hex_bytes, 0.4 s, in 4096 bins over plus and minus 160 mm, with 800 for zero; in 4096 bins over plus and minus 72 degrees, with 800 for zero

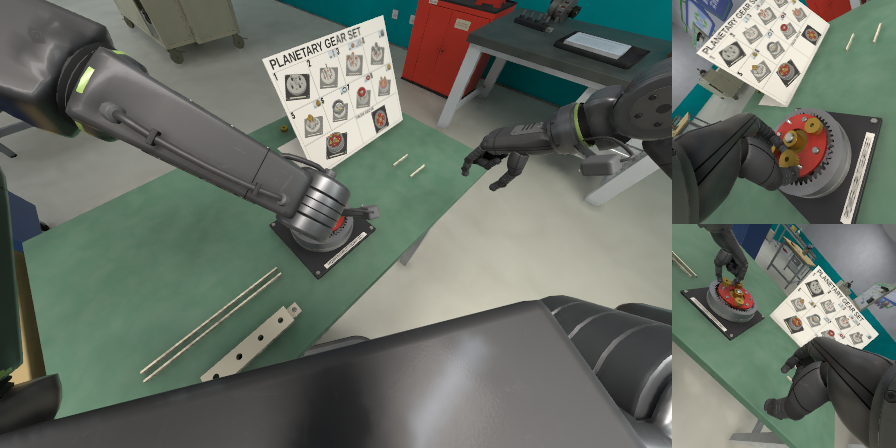R 266 300 295, 0 100 1, -74 -1 67, 25, tips 12 13 105, 12 66 106, 5 36 62, -9 33 55, -18 33 50. L -36 383 257, 0 100 0, 22 0 -98, 10, tips 13 -24 104, 12 -57 105, 5 -38 53, -8 -36 47, -18 -35 43. Base. Head -13 57. Camera 482, 0 84 54, 100 0 0

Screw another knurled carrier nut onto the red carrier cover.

800800800800800800B028008008008008008008008008008008008008008008007F880A85A800800800FFF800800800800800800800800800800800800800800800800800800800800
